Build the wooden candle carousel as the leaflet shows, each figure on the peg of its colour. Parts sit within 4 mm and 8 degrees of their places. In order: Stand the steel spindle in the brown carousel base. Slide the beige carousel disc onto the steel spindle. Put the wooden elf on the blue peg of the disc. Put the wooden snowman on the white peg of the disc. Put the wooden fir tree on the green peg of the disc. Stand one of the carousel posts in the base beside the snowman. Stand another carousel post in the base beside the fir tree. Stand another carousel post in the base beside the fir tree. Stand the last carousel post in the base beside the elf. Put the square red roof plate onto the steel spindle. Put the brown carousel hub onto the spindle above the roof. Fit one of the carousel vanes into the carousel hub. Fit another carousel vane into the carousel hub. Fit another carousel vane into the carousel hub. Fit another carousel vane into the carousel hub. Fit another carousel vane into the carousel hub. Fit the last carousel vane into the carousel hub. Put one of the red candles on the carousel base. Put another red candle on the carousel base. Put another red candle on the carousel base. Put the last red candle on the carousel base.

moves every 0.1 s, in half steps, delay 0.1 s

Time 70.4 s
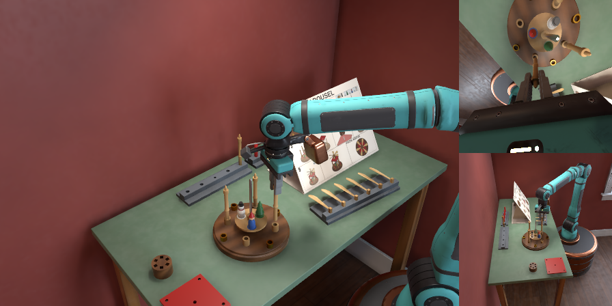C534 R524697490501600500463500593014

R503502499
hold
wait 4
R502502501
R501508503
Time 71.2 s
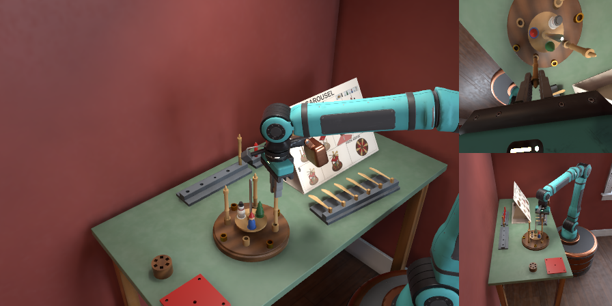C534 R524699490501600500463501593014

R501516503
R502520501
R503524499
R503526499
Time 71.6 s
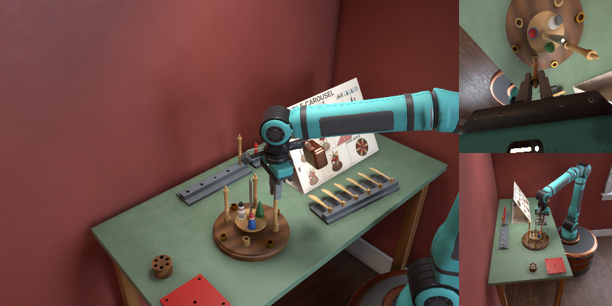C534 R524701490501600500463501593014

R503526499
R503522499
hold
hold
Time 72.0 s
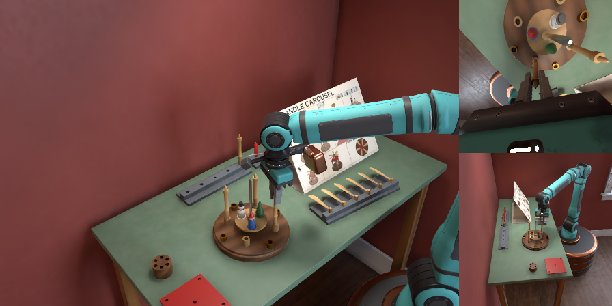C534 R524706490501600500463501593014

hold
hold
R503498499500500500516
hold
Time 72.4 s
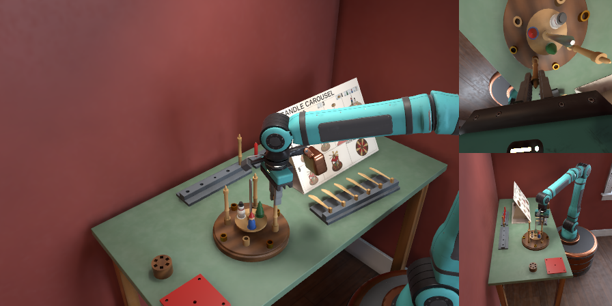C534 R524706490501600500463500593015

hold
hold
R503496499
R502484501
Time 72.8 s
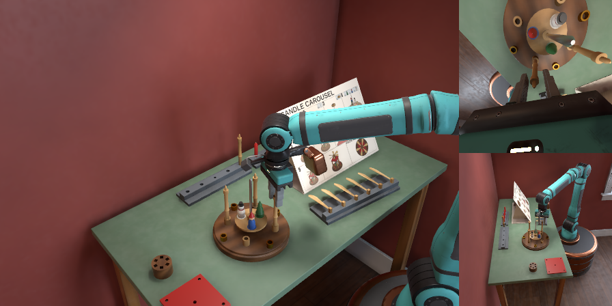C534 R524706490501600500463501593030

R502468501
R502442501
R502422501
R499416513
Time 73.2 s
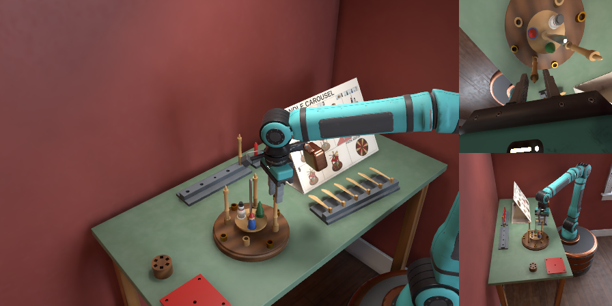C534 R524701490501600500463501593030

R493420529
R483428560
R473432590
R464440618
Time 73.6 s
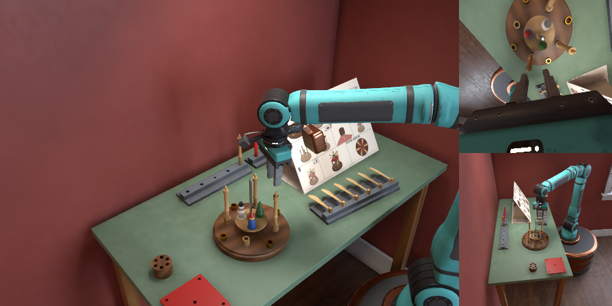C534 R523689496501600500463501593030

R460452639
R459470652502502501500
R456488660
R456502664502504501500
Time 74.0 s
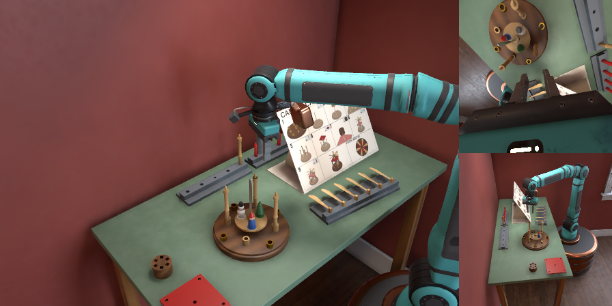C534 R516682517501600499463501593030

R456512664502504501503
R457520665502506501500
R458526664
R458530661
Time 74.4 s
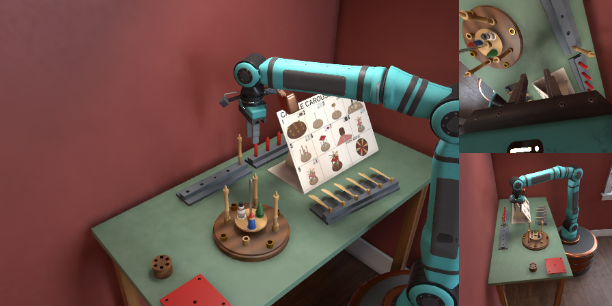C534 R509684542500600499466501594033

R458534656
R463536643
R469538625
R478542593
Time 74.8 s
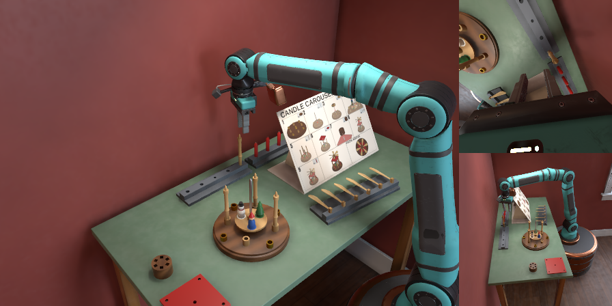C534 R502689567500600499466501594033

R486546562
R494544532
R499536513
R501522503
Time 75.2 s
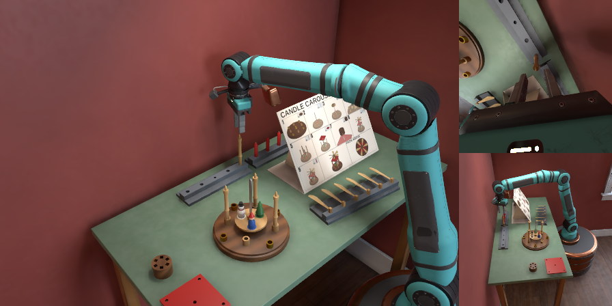C534 R500696577500600500466500594033

hold
hold
hold
hold
R501512498
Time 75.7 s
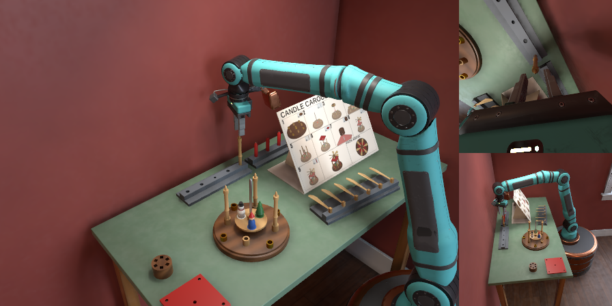C534 R500699577500600500466500594033

R498526499
R498548499
R500558500
R503554499
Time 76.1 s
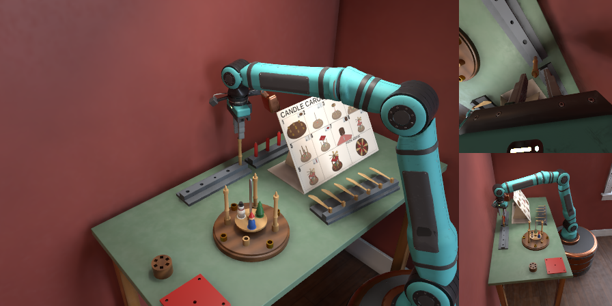C534 R499703577500600500466500594033

R503540499
hold
R501508498
hold
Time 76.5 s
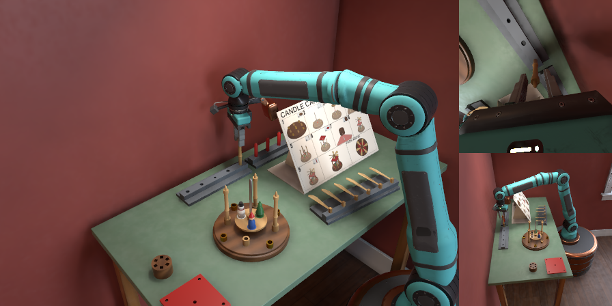C534 R499710577500600500466500594033

R503498499500500500467
R503498499
hold
hold
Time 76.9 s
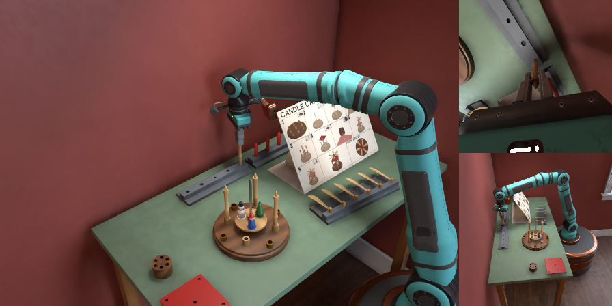C534 R499710577500600500466500594014

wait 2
R501484498
R501470498
R499450497
R494434494
R480418487
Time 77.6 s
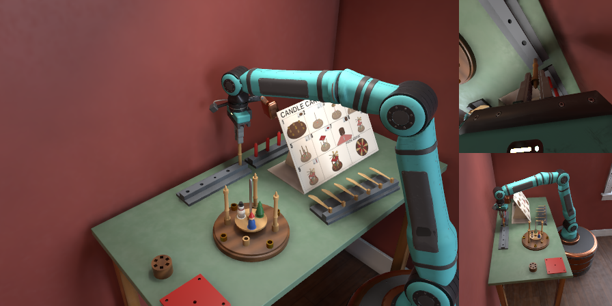C534 R499707577500600500466500594014

R466410476
R462412456
R467422436
R480434402499498502500
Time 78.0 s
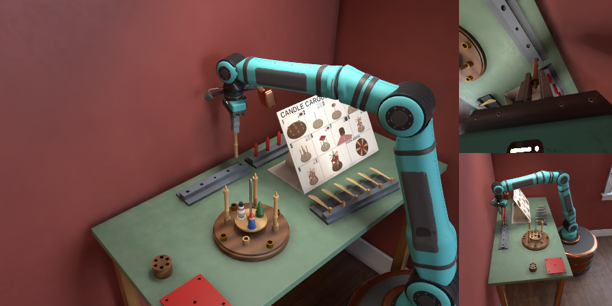C534 R495694574500600500466500594014

R493446371499494502500
R502458349499490502500
R512466338500486500500
R515474336500484500500
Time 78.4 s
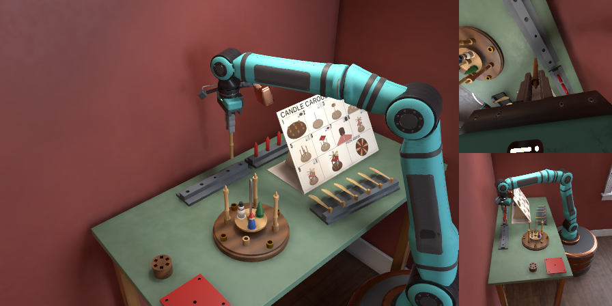C534 R492685556500600500464500593014

R519480334498484499500
R522482333498484499500
R524486334498484499500
R525488333498482499500
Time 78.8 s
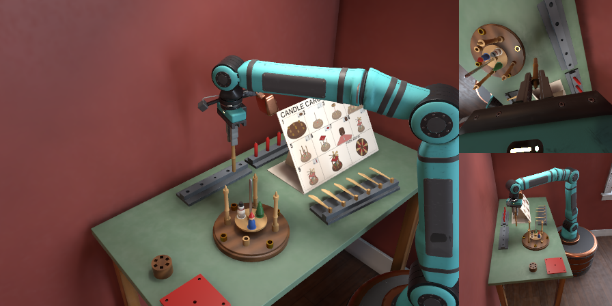C534 R494682531500600501457500590014

R527492334498484499500
R525496333498486499500
R525502335
R523510346
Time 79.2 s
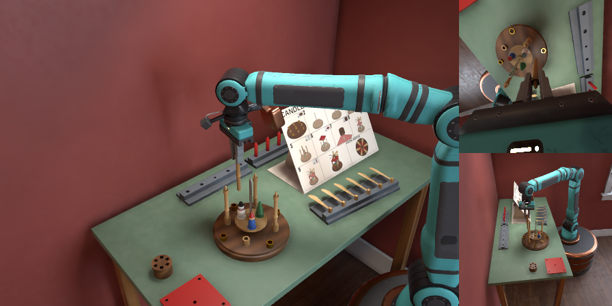C534 R498681504501600501449500586014

R521522361
R516542391499498502500
R513560420
R509574453
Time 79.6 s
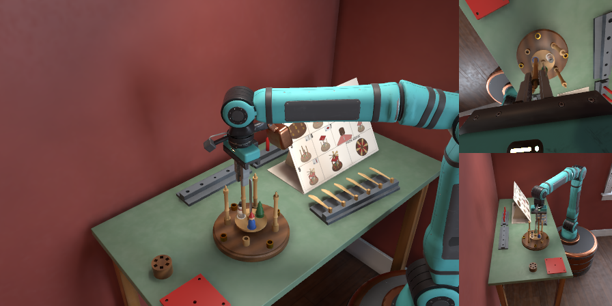C534 R501684482501600501447500585014

R505576477
R503562492
R504544498
R503524499
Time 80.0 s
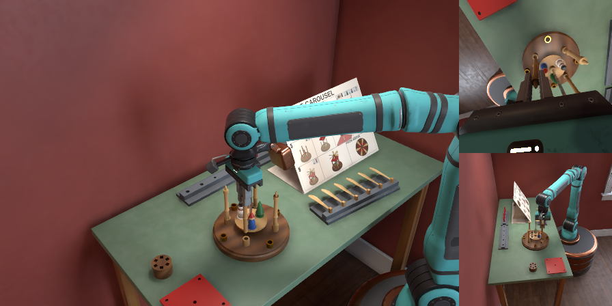C534 R501695476501600500447500585014

R503508499500500500500
R503502499
hold
hold
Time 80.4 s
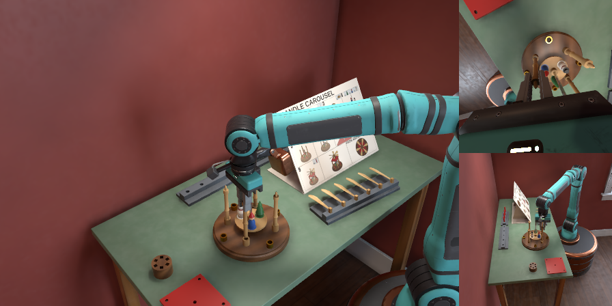C534 R501699476501600500447500585014

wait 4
R503502502
R503508502
R503514502
R504518500
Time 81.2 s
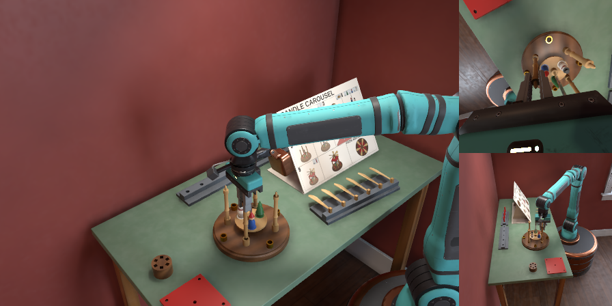C534 R501699476501600500447500585014

R504522500
R503524499
R503524499
R503522499
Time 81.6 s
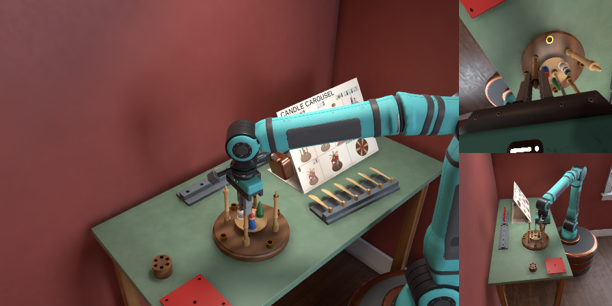C534 R502703476501600500447500585014

R503514499
hold
hold
hold
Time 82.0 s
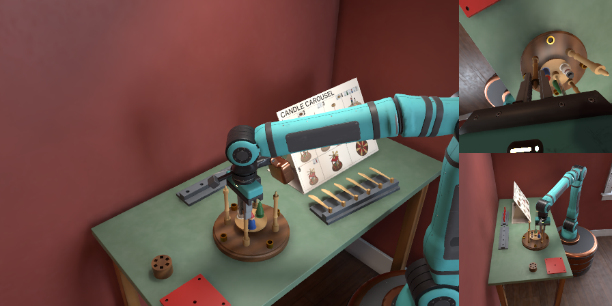C534 R502706476501600500447500585014

hold
hold
R502498501500500500516
hold
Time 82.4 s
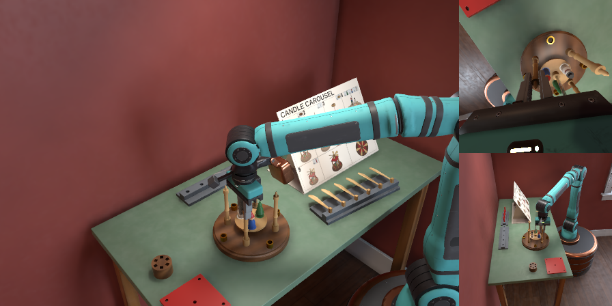C534 R502706476501600500447500585014

hold
hold
R503494499
R503482499
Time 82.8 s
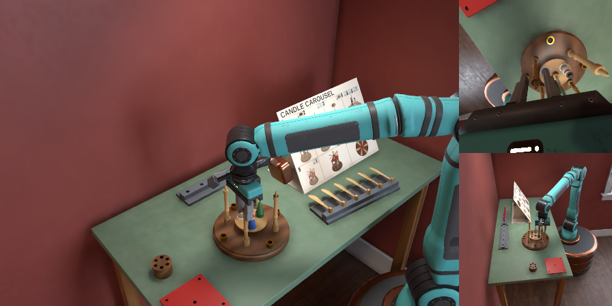C534 R501706476501600500447500585030

R503464499
R503434499
R503404499502496504500
R499374494506480513500
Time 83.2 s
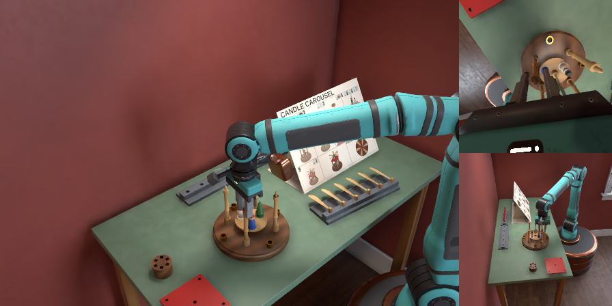C534 R501702476501600500447500585030

R494354487513458520500
R491352470521428523500
R488364456530402520500
R486386448537384512500
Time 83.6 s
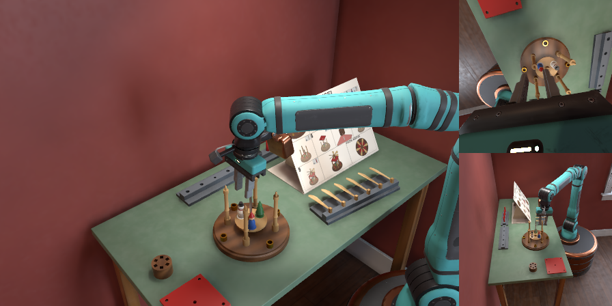C534 R501682474492600505433491574030

R484402444544376505500
R486420441549374498500
R485432438552376493500
R485444431554376490500
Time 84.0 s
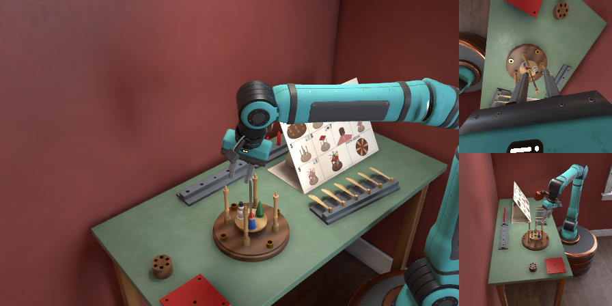C534 R498665466481596518404478516030

R483454427557376485503
R482464421559378479500
R482474417561380475504
R483486415563382469500
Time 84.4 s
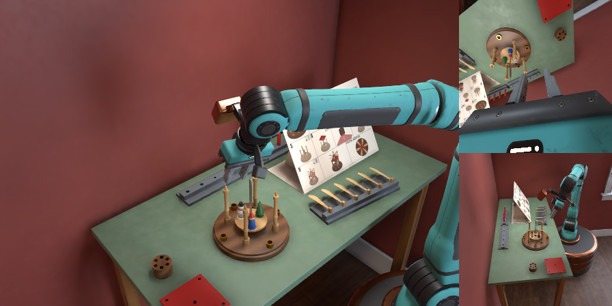C534 R495657455471591531416491446033

R485496416565384466503
R484510418568388461500
R484520421570390457504
R485530424571394453500
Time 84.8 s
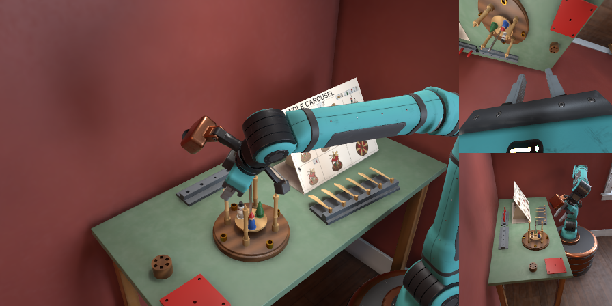C534 R492656442464584541466529411040

R486536429573396450503
R487544432575400446500
R486550436577404443504
R489554440580406440500
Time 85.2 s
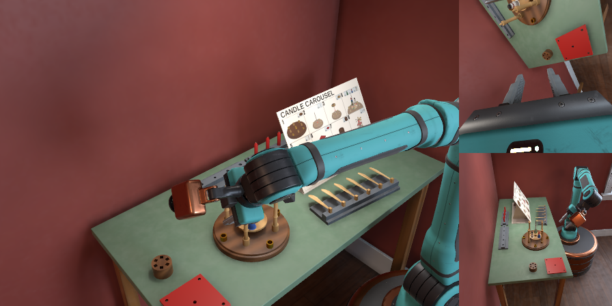C534 R489662430459575551528564428047

R489558443581410438503
R490562449582412436500
R489562450585416436503
R491564456587420432500
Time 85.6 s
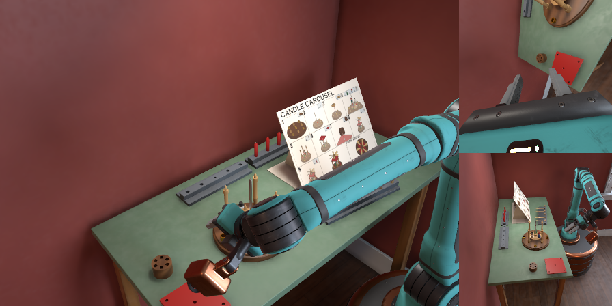C534 R487671421454565560574566485054

R489566457589424429504
R491570463590428427500
R490572467591430425503
R489574474592434424500
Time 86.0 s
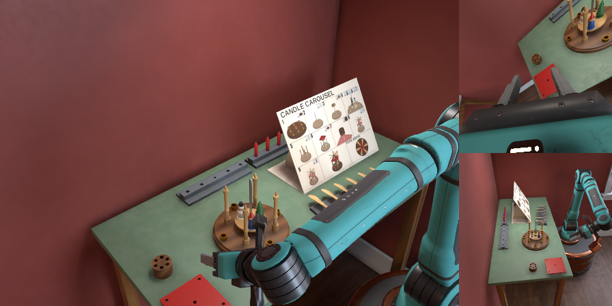C534 R484682414448552568585527545061

R489576481593438422500
R489578488596442422500
R488580492597446420500
R488586500598450418500
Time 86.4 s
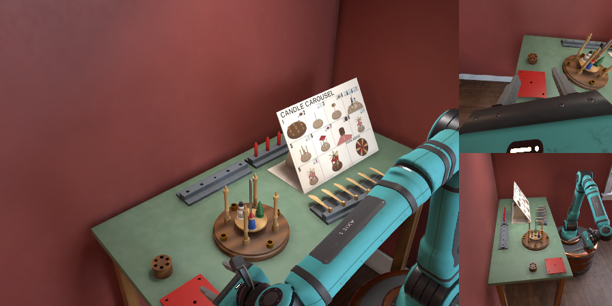C534 R482694411442539572562464570064

R488596504598456418500
R486610510594462420500
R486620515586470427500
R486614517564480441500
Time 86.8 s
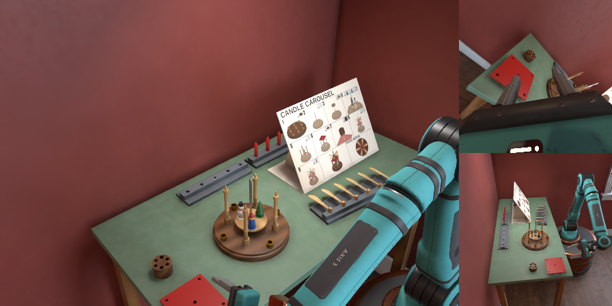C534 R480709411438527574517413546064

R489602517543488459500
R494574513522496476500
R497550508
R501526506
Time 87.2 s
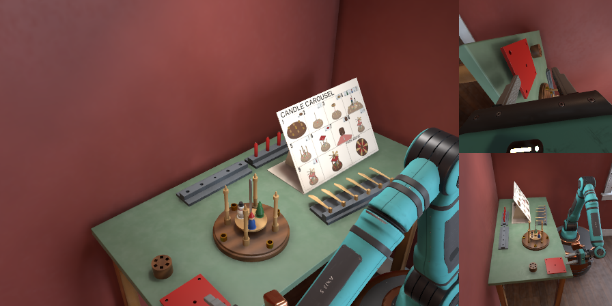C534 R478726414437521575488402518064

hold
R502502501500500500500
hold
hold
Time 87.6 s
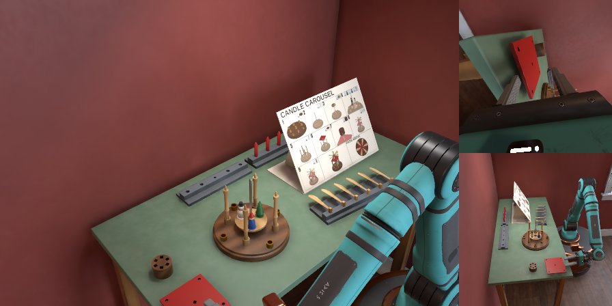C534 R477730414438521576487402516064

hold
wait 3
R500498504
R495500511
R489500517
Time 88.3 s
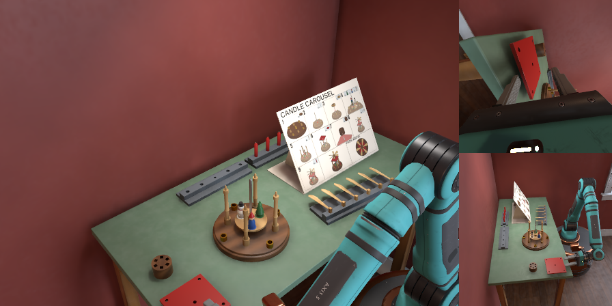C534 R477730414438521576486402516064

R486500522
R484498521
R487498520
R492496512501500503500
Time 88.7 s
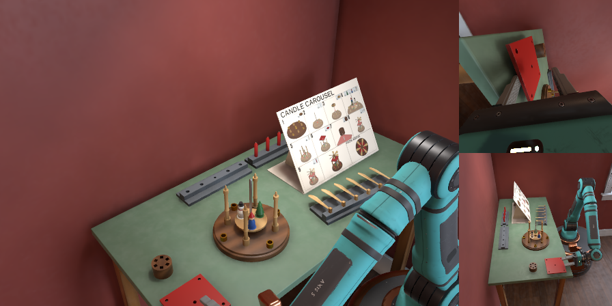C534 R475731418438521576486402516064

hold
hold
hold
R502498501
R502498501500500500460
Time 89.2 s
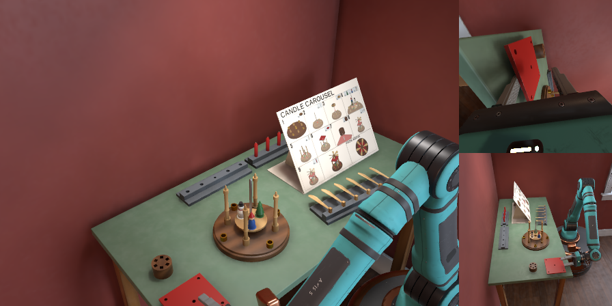C534 R474730419438521576487402516064

R502498501500500500460
R503496499500500500460
R503496499500500500467
hold
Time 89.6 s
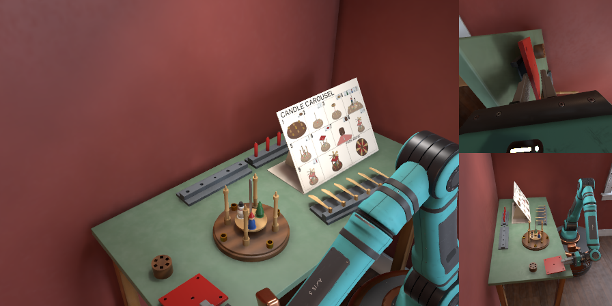C534 R474731419438521576487402516014

hold
R502494501
R502490501
R502486501
R502484501
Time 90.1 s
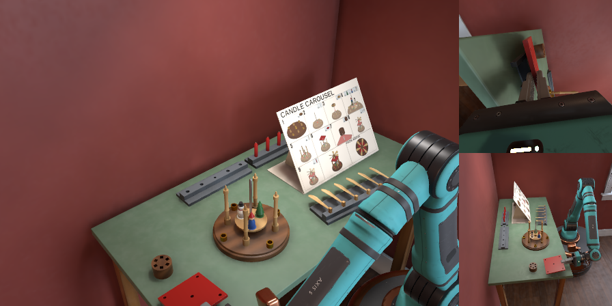C534 R474730419438521576487402516007

R502486501
hold
hold
hold
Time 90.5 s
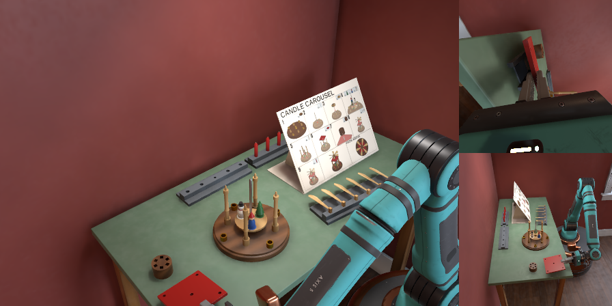C534 R473729419438521576487402516007

R503484499
R502468501
R505438503502500501500
R511414512
R527394532505502503500
